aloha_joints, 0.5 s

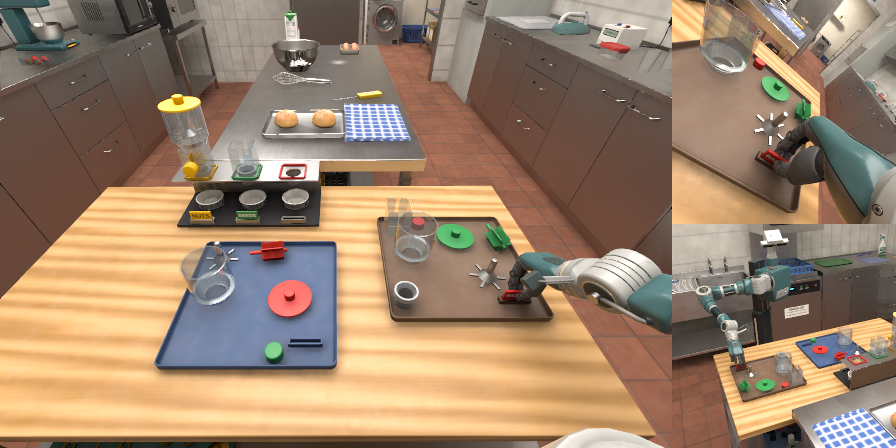R joints 93 126 -113 113 -123 33 -147, 280 -580 39, 8 -4 -100, 87 -49 9, 1, tips 15 38 125, 24 54 126, 7 55 126, -10 40 61, -21 39 56. Torso joints 667. Base. Head -30 41. Camera 123 -49 577, 65 -38 -66, -50 -86 0
[1.624, 2.201, -1.975, 1.969, -2.145, 0.581, -2.562, 0.01, 0.015, 0.038, 0.125, 0.024, 0.054, 0.126, 0.007, 0.055, 0.126, -0.010, 0.040, 0.061, -0.021, 0.039, 0.056, 0.667, 0.000, 0.000, 0.000, -0.527, 0.712]

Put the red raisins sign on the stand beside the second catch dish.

[1.638, 2.187, -1.869, 2.136, -2.205, 0.772, -2.418, 0.00, 0.016, 0.046, 0.123, 0.023, 0.050, 0.124, 0.006, 0.051, 0.124, -0.010, 0.041, 0.059, -0.021, 0.040, 0.054, 0.669, 0.000, 0.000, 0.000, -0.527, 0.712]
